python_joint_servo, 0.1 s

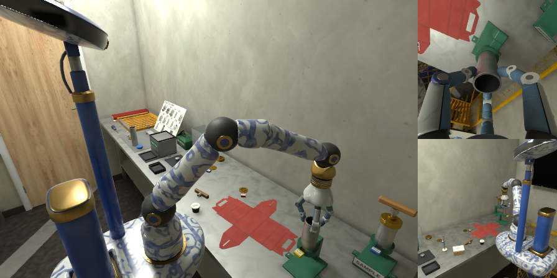R joints 42 32 12 80 -11 71 59, 471 -308 218, -7 -4 -100, 4 -100 4, 44, tips 0 -30 146, 25 15 146, -28 16 146. Torso joints 576. Base. Camera -139 -575 789, 53 75 -40, 81 -59 -2
arm.servo_j([0.739, 0.559, 0.201, 1.398, -0.194, 1.238, 1.036])
arm.gripper.move(0.044)
arm.move_thumb(0.000, -0.030, 0.146)
arm.move_index(0.025, 0.015, 0.146)
arm.move_middle(-0.028, 0.016, 0.146)
torso.move(0.576)
base.move(0.000, 0.000, 0.000)

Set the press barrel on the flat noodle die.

arm.servo_j([0.696, 0.585, 0.120, 1.351, -0.122, 1.280, 1.486])
arm.gripper.move(0.029)
arm.move_thumb(0.000, -0.018, 0.141)
arm.move_index(0.012, 0.006, 0.140)
arm.move_middle(-0.013, 0.005, 0.140)
